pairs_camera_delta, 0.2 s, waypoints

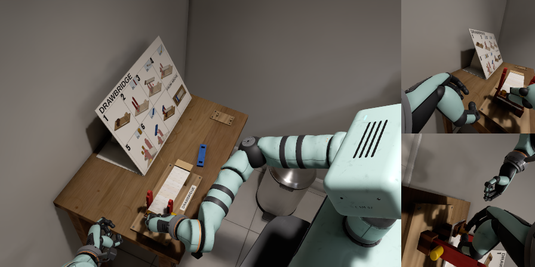R -123 240 1014, -13 -17 98, -99 5 -13, 2, tips 15 27 91, 16 47 92, 6 37 56. L -231 271 963, 54 10 84, 58 67 -46, 11, tips 15 -23 90, 14 -56 92, 5 -37 62. Base. Camera 1842, 8 -63 -78

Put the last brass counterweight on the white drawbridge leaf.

R: position x=+0 y=+3 z=+4 rotation rx=+0.2 ry=+0.0 rz=+0.0 grip=-2 thumb thumb_x=+0 thumb_y=+3 thumb_z=-1 index index_x=+0 index_y=-3 index_z=-2 middle middle_x=+0 middle_y=+0 middle_z=+0 | L: position x=+0 y=+0 z=+0 rotation rx=-0.1 ry=+0.0 rz=+0.0 thumb thumb_x=+0 thumb_y=+0 thumb_z=+0 index index_x=+0 index_y=+1 index_z=+0 middle middle_x=+0 middle_y=+0 middle_z=-1 | base forward=+0 left=+0 turn_left=+0.0
